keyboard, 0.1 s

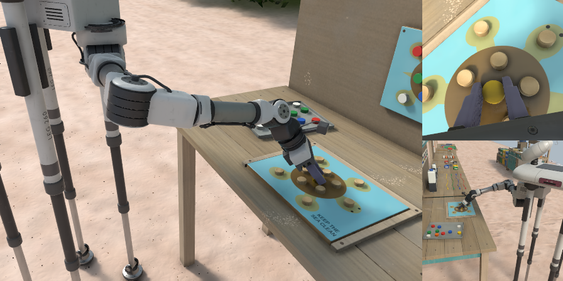R 308 538 783, 63 77 -8, -13 0 -99, 28. Base. Camera 570, 1 49 87, 100 -3 0

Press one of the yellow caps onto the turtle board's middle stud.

> z15
